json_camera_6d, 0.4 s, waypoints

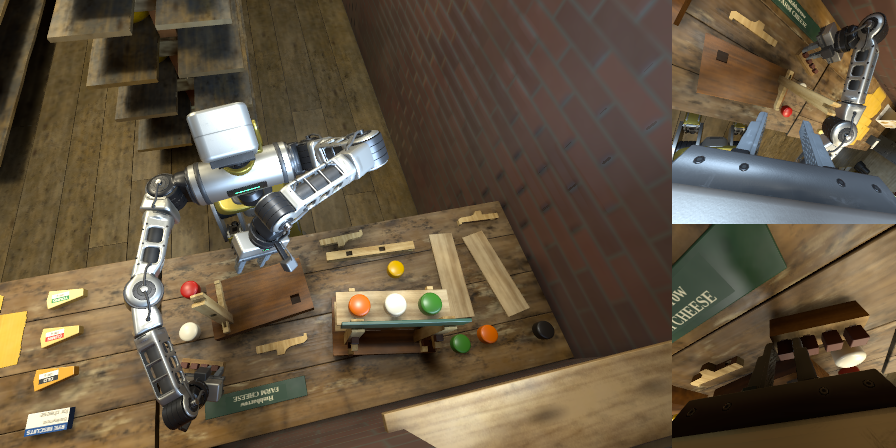R -357 432 962, 1 1 100, -100 -10 1, 24. L -203 95 775, -42 57 71, -77 19 -61, 46. Base. Camera 1119, 4 -43 -90
{"right": {"position": [-0.357, 0.432, 0.962], "rotation": [-0.095, 0.995, -0.010, -0.995, -0.095, 0.006], "gripper": 0.024}, "left": {"position": [-0.203, 0.095, 0.775], "rotation": [0.478, 0.801, -0.362, -0.773, 0.187, -0.607], "gripper": 0.046}, "base": [0.000, 0.000, 0.000]}

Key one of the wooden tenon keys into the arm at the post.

{"right": {"position": [-0.357, 0.432, 0.962], "rotation": [-0.095, 0.995, -0.010, -0.995, -0.095, 0.006], "gripper": 0.000}, "left": {"position": [-0.203, 0.095, 0.775], "rotation": [0.478, 0.801, -0.362, -0.773, 0.187, -0.607], "gripper": 0.046}, "base": [0.000, 0.000, 0.000]}
